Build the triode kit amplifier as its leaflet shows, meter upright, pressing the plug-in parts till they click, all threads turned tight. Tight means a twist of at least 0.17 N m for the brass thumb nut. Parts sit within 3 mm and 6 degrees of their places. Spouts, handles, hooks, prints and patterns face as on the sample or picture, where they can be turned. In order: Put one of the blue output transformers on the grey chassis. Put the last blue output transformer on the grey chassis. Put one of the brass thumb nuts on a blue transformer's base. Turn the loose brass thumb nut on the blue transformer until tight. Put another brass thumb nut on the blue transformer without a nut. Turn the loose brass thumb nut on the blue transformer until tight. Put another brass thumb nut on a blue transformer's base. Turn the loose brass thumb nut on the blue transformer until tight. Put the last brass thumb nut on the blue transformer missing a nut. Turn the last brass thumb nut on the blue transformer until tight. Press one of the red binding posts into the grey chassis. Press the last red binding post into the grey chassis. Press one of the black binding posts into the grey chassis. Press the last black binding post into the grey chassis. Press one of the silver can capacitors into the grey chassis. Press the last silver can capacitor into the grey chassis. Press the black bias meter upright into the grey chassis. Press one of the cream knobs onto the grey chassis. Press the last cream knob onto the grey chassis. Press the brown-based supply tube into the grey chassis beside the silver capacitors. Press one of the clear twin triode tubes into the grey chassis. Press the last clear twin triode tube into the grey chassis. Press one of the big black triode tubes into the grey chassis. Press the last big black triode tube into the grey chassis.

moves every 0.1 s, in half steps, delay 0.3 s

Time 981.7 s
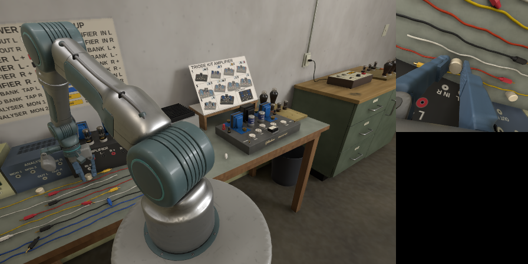C529 R367648415500600500415500447026e416510378

R608480524
R607482523
R607484523
R608484524
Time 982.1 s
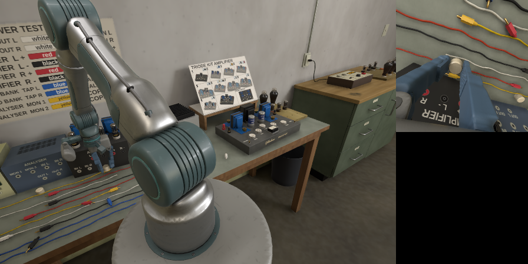C529 R391641421499600500415499447026e431497382

R609486523
R608486522
R607486523
R607486523
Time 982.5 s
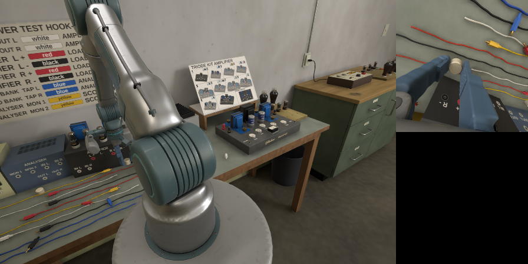C529 R411638426499600500415499447026e441493385

R607486523501500497500
R607484523
R607486523
R608486524
